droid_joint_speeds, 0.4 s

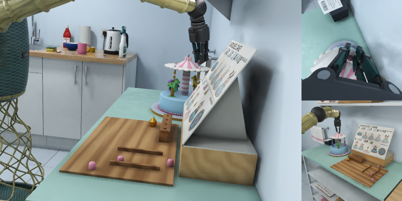R joints 115 7 51 52 -43 -62 -14, 1017 43 1091, 23 25 -94, 71 -70 -1, 18. Torso joints 610. Base. Camera 852 -1409 1244, -4 97 -25, 100 6 8

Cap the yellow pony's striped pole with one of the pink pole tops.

[-0.03, 0.02, 0.04, 0.02, -0.06, 0.01, 0.03, 1.00, -0.002, 0.000, 0.000, 0.000]
